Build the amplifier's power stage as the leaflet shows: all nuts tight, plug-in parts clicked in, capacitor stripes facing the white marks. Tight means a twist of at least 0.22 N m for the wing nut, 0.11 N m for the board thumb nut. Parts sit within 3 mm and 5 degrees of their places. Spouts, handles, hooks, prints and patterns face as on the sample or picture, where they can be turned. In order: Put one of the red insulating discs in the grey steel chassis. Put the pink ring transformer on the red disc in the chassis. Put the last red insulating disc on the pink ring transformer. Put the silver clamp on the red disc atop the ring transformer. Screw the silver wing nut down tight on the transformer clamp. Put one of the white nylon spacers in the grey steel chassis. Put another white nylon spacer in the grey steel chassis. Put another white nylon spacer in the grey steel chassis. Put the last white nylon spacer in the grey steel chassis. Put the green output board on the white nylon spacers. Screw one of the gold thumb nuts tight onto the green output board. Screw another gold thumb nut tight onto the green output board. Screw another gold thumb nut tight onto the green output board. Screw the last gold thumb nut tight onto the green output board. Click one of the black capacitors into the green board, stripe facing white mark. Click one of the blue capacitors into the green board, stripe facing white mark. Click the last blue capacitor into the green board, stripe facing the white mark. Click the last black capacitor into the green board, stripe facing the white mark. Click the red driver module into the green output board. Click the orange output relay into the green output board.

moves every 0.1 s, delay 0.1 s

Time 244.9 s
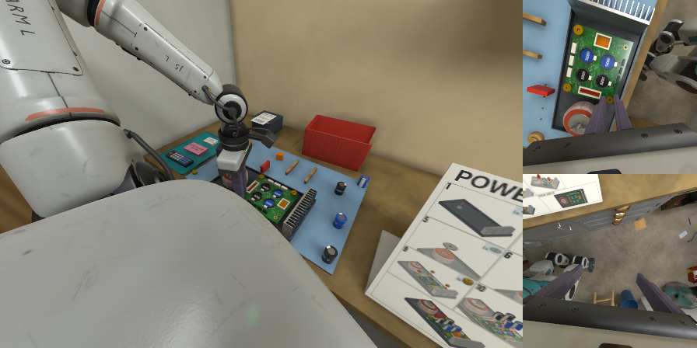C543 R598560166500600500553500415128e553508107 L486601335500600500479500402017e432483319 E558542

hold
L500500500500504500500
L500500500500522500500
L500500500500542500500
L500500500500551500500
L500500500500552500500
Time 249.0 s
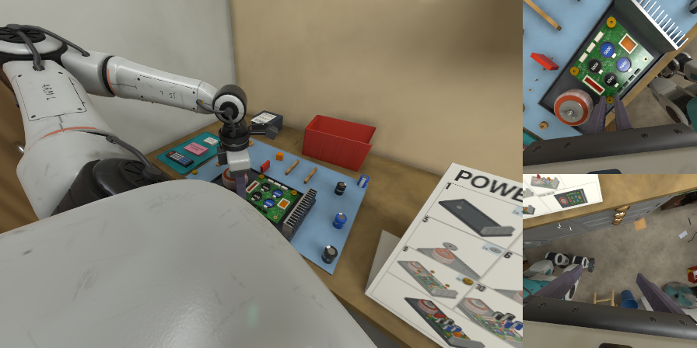C543 R598561166500600500553500415128e553508107 L486601335500600500521500402017e413516329 E558542

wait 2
L500500499
L500499499
L500497500500497500500
L500498500500477500500
L500500500500456500500
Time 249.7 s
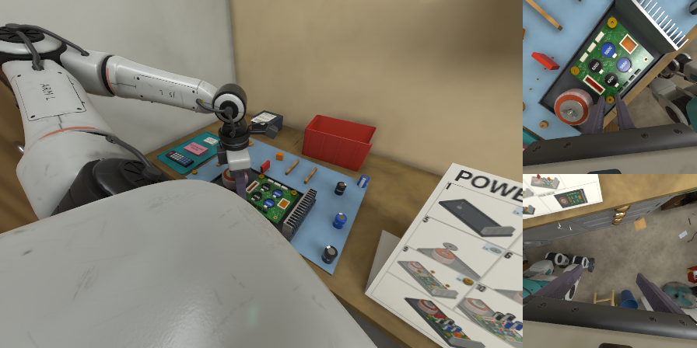C543 R598560166500600500553500415128e553508107 L486600335500600500523500403023e413516329 E558542

L500500500500447500500
L500500500500445500500
L500500500500445500500
L500500500500445500500
L500500500500445500500
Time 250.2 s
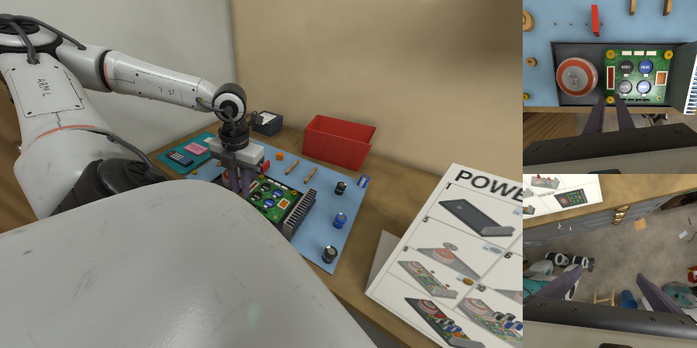C543 R598560166500600500553500415128e553508107 L486600335500600500593500462023e413513328 E558542

L500501500500445500500
L500502500500445500500
L500501500500445500500
L500500500500445500500
L501499500500445500500
